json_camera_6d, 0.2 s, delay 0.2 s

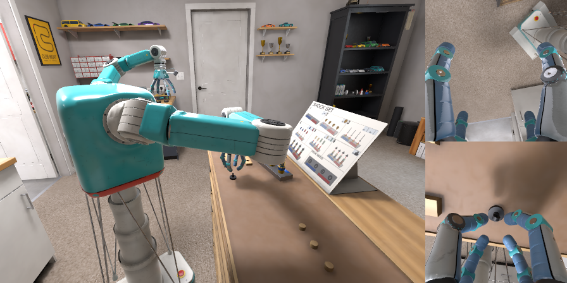R 84 104 809, 4 93 37, -45 35 -82, 33, tips 0 -23 123, 23 0 123, 0 23 123, -23 0 123. L -287 -283 1128, 3 93 36, 61 27 -74, 126, tips 0 73 123, 73 0 123, 0 -73 123, -73 0 123. Base. Camera 1327, -4 -93 -37
{"right": {"position": [0.084, 0.104, 0.809], "rotation": [0.890, 0.134, -0.436, -0.454, 0.349, -0.820], "gripper": 0.033, "thumb": [0.000, -0.023, 0.123], "index": [0.023, 0.000, 0.123], "middle": [0.000, 0.023, 0.123], "ring": [-0.023, 0.000, 0.123]}, "left": {"position": [-0.287, -0.283, 1.128], "rotation": [0.793, -0.242, 0.559, 0.608, 0.274, -0.745], "gripper": 0.126, "thumb": [0.000, 0.073, 0.123], "index": [0.073, 0.000, 0.123], "middle": [0.000, -0.073, 0.123], "ring": [-0.073, 0.000, 0.123]}, "base": [0.000, 0.000, 0.000]}

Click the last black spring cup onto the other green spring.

{"right": {"position": [0.085, 0.111, 0.812], "rotation": [0.495, 0.302, -0.815, -0.868, 0.213, -0.448], "gripper": 0.033, "thumb": [0.000, -0.022, 0.123], "index": [0.024, 0.000, 0.123], "middle": [0.000, 0.023, 0.123], "ring": [-0.024, 0.000, 0.123]}, "left": {"position": [-0.287, -0.283, 1.128], "rotation": [0.793, -0.242, 0.559, 0.609, 0.274, -0.745], "gripper": 0.126, "thumb": [0.000, 0.073, 0.123], "index": [0.073, 0.000, 0.123], "middle": [0.000, -0.073, 0.123], "ring": [-0.073, 0.000, 0.123]}, "base": [0.000, 0.000, 0.000]}
